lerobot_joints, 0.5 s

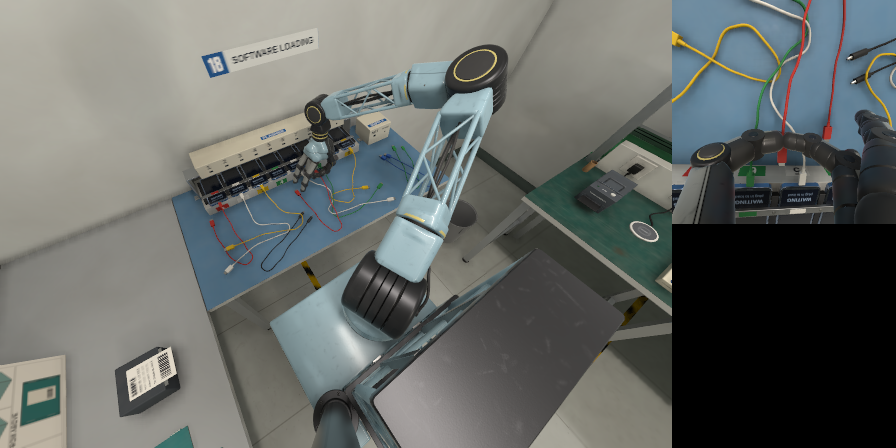R joints 68 64 69 109 -60 64 -64, 625 -192 875, -8 13 -99, -2 99 13, 0, tips 0 -12 158, 30 100 174, 0 7 161, -30 99 174. Torso joints 494. Base. Camera -4 163 1631, 44 -31 -85, -57 -82 0
{"j1.pos": 68.2, "j2.pos": 63.9, "j3.pos": 69.2, "j4.pos": 108.9, "j5.pos": -60.0, "j6.pos": 64.1, "j7.pos": -64.5, "grip.pos": 0, "thumb_x.pos": 0.0, "thumb_y.pos": -11.9, "thumb_z.pos": 158.4, "index_x.pos": 30.3, "index_y.pos": 100.0, "index_z.pos": 174.0, "middle_x.pos": 0.0, "middle_y.pos": 7.1, "middle_z.pos": 161.0, "ring_x.pos": -30.3, "ring_y.pos": 98.8, "ring_z.pos": 174.0, "t1.pos": 494.1, "forward.pos": 0.0, "left.pos": 0.0, "turn_left.pos": 0.0}

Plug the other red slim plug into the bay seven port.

{"j1.pos": 69.6, "j2.pos": 65.9, "j3.pos": 65.5, "j4.pos": 98.4, "j5.pos": -60.7, "j6.pos": 70.2, "j7.pos": -72.2, "grip.pos": 0, "thumb_x.pos": 0.0, "thumb_y.pos": -0.9, "thumb_z.pos": 151.4, "index_x.pos": 30.3, "index_y.pos": 103.0, "index_z.pos": 172.0, "middle_x.pos": 0.0, "middle_y.pos": -10.9, "middle_z.pos": 149.0, "ring_x.pos": -30.3, "ring_y.pos": 102.2, "ring_z.pos": 172.6, "t1.pos": 493.8, "forward.pos": -0.1, "left.pos": 0.0, "turn_left.pos": 0.0}
